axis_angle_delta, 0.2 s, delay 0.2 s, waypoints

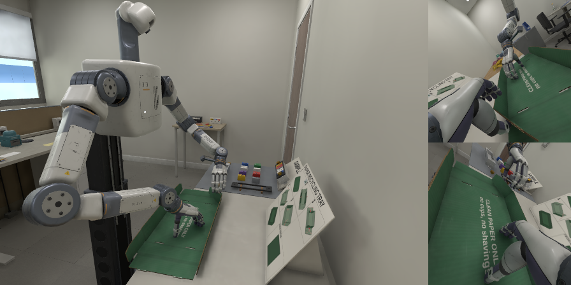R 298 -74 16, 3 1 -100, 54 84 3, 95, tips 14 -8 124, 21 101 125, 3 103 125, -13 102 122, -28 102 104. L 363 175 70, 6 -45 -89, -11 89 -45, 60, tips 14 -9 124, 21 -84 125, 4 -84 125, -13 -84 122, -27 -87 109. Base. Camera 558 -808 588, -20 94 -26, 98 21 3

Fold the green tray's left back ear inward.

right position: 0.0 -0.2 -1.2; rotation: -0.59 0.81 -0.07 2.3; gripper: 9.5; thumb: 0.3 0.1 0.0; index: 0.0 0.0 0.0; middle: -0.1 1.0 0.0; ring: 0.0 0.0 0.0; little: 0.0 0.0 0.0
left position: -2.1 -4.1 0.4; rotation: -0.22 0.97 -0.11 0.3; gripper: 5.9; thumb: 0.1 -0.2 0.0; index: 0.0 0.1 0.0; middle: 0.0 0.0 0.0; ring: 0.0 0.1 0.0; little: 0.0 0.1 0.0
base: 0.0 -0.1 0.0
